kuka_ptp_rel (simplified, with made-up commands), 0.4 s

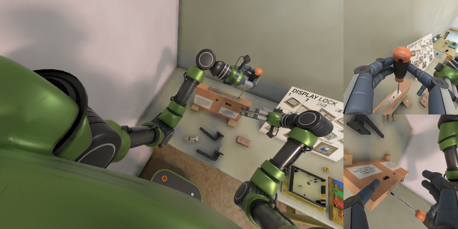R joints 12 13 111 32 -104 -104, 549 -137 232, 6 91 -41, -47 39 79, 90, tips 0 -54 145, 12 53 147, -12 53 146. L joints -13 24 108 69 -91 56, 636 -81 370, 64 -68 -35, -73 -68 -2, 25, tips 0 21 144, 12 -21 146, -12 -21 146. Torso joints 637. Base. Camera 95 29 824, 42 22 -88, 46 -89 0

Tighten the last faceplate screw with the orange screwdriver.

R: PTP_REL {A1 -0.07, A2 0.19, A3 -0.46, A4 -0.08, A5 0.17, A6 -0.06}
R: GRIP(89.5)
L: PTP_REL {A1 -17.32, A2 -3.99, A3 5.72, A4 -46.69, A5 20.85, A6 30.99}
L: GRIP(10.0)
